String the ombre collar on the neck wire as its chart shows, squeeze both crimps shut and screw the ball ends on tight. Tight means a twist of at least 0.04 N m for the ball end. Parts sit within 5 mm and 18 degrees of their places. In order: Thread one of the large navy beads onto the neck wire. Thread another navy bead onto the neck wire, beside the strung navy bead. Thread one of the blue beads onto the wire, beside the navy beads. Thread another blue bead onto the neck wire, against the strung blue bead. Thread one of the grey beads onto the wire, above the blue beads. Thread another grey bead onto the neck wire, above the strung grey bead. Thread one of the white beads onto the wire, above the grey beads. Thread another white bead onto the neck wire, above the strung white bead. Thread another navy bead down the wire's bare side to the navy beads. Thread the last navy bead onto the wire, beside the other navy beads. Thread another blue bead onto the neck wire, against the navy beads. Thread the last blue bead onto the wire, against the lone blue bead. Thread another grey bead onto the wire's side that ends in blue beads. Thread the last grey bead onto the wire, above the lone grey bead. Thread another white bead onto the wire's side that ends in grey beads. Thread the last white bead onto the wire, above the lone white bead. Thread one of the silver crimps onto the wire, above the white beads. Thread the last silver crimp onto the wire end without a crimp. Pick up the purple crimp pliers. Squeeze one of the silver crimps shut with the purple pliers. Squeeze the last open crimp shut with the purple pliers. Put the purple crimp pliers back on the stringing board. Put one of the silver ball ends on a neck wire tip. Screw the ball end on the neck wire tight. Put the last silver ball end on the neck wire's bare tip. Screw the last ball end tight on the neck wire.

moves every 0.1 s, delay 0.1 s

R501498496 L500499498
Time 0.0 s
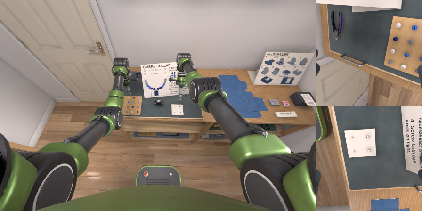C560 R539690390500600500500500600126t500425646i512574647m488574647e548603326 L447689405500588548500548412126t500575645i512426647m488426647e447630307

hold
hold
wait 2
R500497495
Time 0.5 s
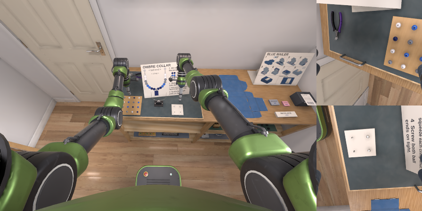C560 R539690390500600500500500600126t500425646i512574647m488574647e548601327 L447689405500588548500548412126t500575645i512426647m488426647e447630307

hold
hold
hold
hold
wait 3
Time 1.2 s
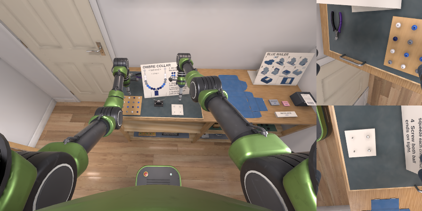C560 R539690390500600500500500600126t500425646i512574647m488574647e548602327 L447689405500588548500548412126t500575645i512426647m488426647e447630307

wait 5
R501498496t500501500i500499500m500499500 L501499499t500499500i500501500m500501500
R500501498502497502500t500509500i500491500m500491500 L503499498501504500500t500491500i500509500m500509500
R500504501505494504500t500512500i500488500m500488500 L506500497503508500500t500488500i500512500m500512500
R499507503507489506500t500511499i500489499m500489499 L508500495504514501500t500489500i500511500m500511500
R499509503509486508500t500510499i500490499m500490499 L511500494505517501500t500489500i500511500m500511500
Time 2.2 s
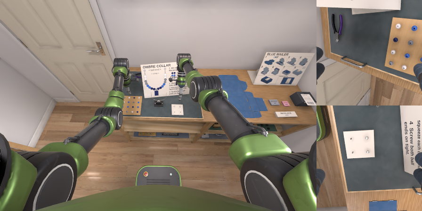C560 R539690391498600502497498600115t500433646i512565647m488565647e548603326 L448689405502587549496549413115t500567646i512435647m488435647e448631306

R498509504510484509500t500511500i500489500m500489500 L512500493505520501500t500489500i500511500m500511500
R499509504510483508500t500512500i500488500m500488500 L513501491505521502500t500489500i500511500m500511500
R499508503510482508500t500512500i500488499m500488499 L512500490505521502500t500489500i500511500m500511500
R499507502510482507500t500512495i500488494m500488494 L512500488504521503500t500489496i500511495m500511495
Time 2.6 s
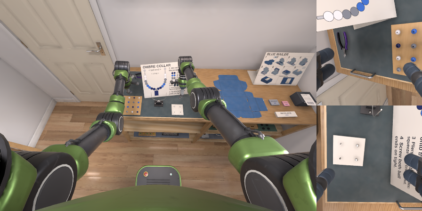C560 R538694394486598511479486597087t500447646i512552647m488552647e550613321 L453689403513584552476554419088t500553646i512448647m488448647e448635301

R499507500510482507500t500512489i500487488m500487488 L511500487504521503500t500489492i500511491m500511491
R499505499510481506500t500513485i500487486m500487486 L511500486504522503500t500487485i500513485m500513485
R500505497510481505500t500511489i500489490m500489490 L511500485504521503500t500488487i500512488m500512488
R501504495509481504500t500511494i500490495m500490495 L510500484504521504500t500489492i500511493m500511493
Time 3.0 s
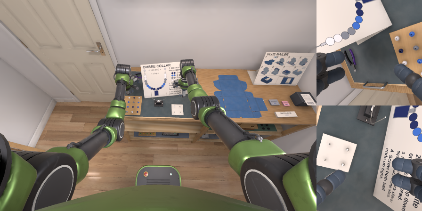C560 R537697395474595518459472587053t500463635i512534635m488534635e552621315 L457690399524582551453556432057t500538638i512464638m488464638e449639295

R502503493509481504500t500510498i500491499m500491499 L509501482503521504500t500490497i500510498m500510498
R502502492509480503500t500508500i500495500m500495500 L508500482503521505500t500489499i500511499m500511499
R503501490509480503500t500505500i500495500m500495500 L507500481502521505500t500495500i500505500m500505500
R503501489508480502500t500501500i500499500m500499500 L506500480502521506500t500495500i500504500m500504500
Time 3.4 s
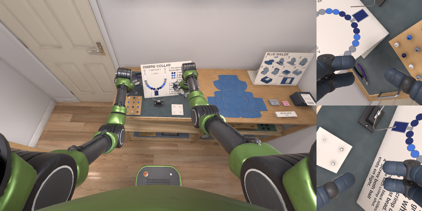C560 R537698393464591521441460571030t500476630i512523631m488523631e553629308 L461690393533582547434556449030t500524630i512477631m488477631e450642289

R504500487508480501500t500506497i500495498m500495498 L505499479502521506500t500495498i500504499m500504499
R505500486508479500500t500503500i500497500m500497500 L505500478502521506500t500498500i500502500m500502500
R506500484507479499500t500506497i500495498m500495498 L504499478502521506500t500495497i500504498m500504498
R507499483507479498500t500500501i500499501m500499501 L502500478501521507500t500501501i500500501m500500501
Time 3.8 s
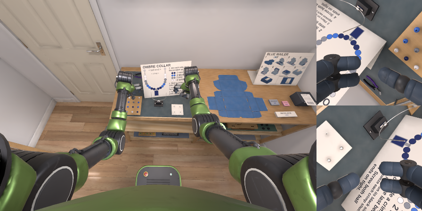C560 R539699390457588520427453549021t500481628i512519630m488519630e554635300 L463690386539583539419551470020t500519629i512482630m488482630e450646283

R508498482507479498500 L500499477501521508500t500501501i500499501m500499501
R509498480507479497500i500501501m500501501 L499499477501521508500
R510497479506480497500 L499499476501520508500i500499500m500499500
R510497478506480496500 L498499476501520508500
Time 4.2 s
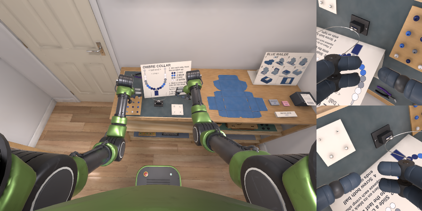C560 R541699383454588516416452523020t500481629i512518631m488518631e556641292 L463690378540587530410543494020t500519629i512482631m488482631e450648277

R511496478506480495500 L496499476500520509500
R512496477505479494500 L495498476500520509500
R513495477505480493500 L494497476500519510500
R514494476504480493500 L493497475499519510500
